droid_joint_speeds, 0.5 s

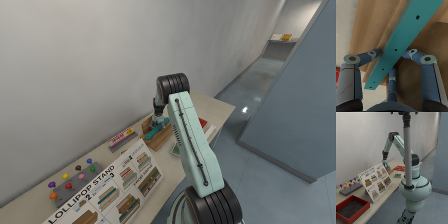R joints 29 45 90 10 35 -41, 516 -275 81, 13 0 -99, 99 7 13, 53, tips 0 -39 147, 28 17 146, -28 17 146. Torso joints 317. Base. Camera 26 146 760, 52 -58 -63, -75 -67 0

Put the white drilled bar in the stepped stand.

[0.00, -0.02, 0.00, -0.01, 0.02, 0.01, 0.60, 0.000, 0.003, 0.000, 0.003, 0.003, 0.000, -0.006, 0.003, 0.000, 0.000, 0.000, 0.000, 0.000]
